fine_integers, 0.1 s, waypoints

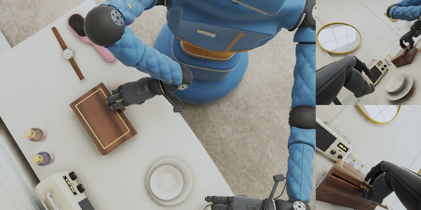R 487 -293 81, 28 -58 -77, 33 -69 64, 26, tips 17 26 124, 25 68 125, 6 67 124, -13 40 67. L 721 40 142, 17 -68 -71, -7 71 -70, 8, tips 17 -29 124, 25 -63 125, 6 -43 74, -13 -40 66. Camera 610 -140 1078, -14 -3 -99, -18 98 0
48659,-29275,8072,23961,5474,1959,2567,1663,2575,12366,2546,6840,12491,560,6745,12430,-1309,4002,6654,72103,4016,14207,-1996,27872,-11237,776,1675,-2881,12397,2494,-6281,12473,560,-4334,7447,-1312,-4027,6626

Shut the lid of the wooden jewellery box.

48667,-29279,7927,23974,5472,1967,2466,1703,2710,12357,2559,6825,12488,560,6824,12526,-1333,4004,6567,72096,4039,14235,-2073,27867,-11218,841,1669,-2915,12390,2502,-6273,12474,560,-4345,7413,-1333,-4039,6494
